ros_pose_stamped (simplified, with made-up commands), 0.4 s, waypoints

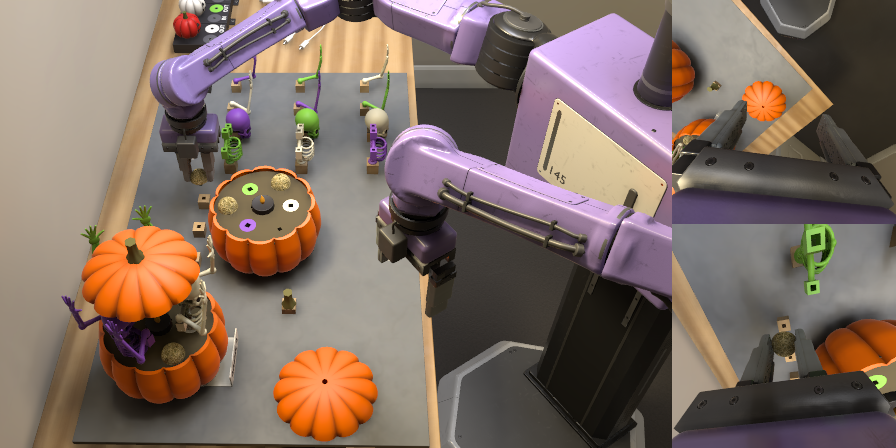R 510 -540 97, 0 0 -100, -83 56 0, 30. L 424 -23 292, 0 0 -100, 0 100 0, 94. Base. Camera 817 428 1100, -34 -55 -76, -84 54 -2
right_pose: {position: {x: 0.5098, y: -0.5396, z: 0.0971}, orientation: {x: -0.470, y: 0.883, z: 0.000, w: 0.001}}
right_gripper: {position: 0.0305}
left_pose: {position: {x: 0.4239, y: -0.0235, z: 0.2922}, orientation: {x: -0.001, y: 1.000, z: 0.000, w: 0.000}}
left_gripper: {position: 0.0940}
base: {forward: 0.0000, left: 0.0000, turn_left: 0.000}

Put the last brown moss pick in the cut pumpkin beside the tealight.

right_pose: {position: {x: 0.4935, y: -0.4703, z: 0.1827}, orientation: {x: -0.553, y: 0.833, z: 0.003, w: 0.001}}
right_gripper: {position: 0.0281}
left_pose: {position: {x: 0.4239, y: -0.0233, z: 0.2922}, orientation: {x: -0.001, y: 1.000, z: 0.000, w: 0.000}}
base: {forward: -0.0004, left: 0.0000, turn_left: 0.001}
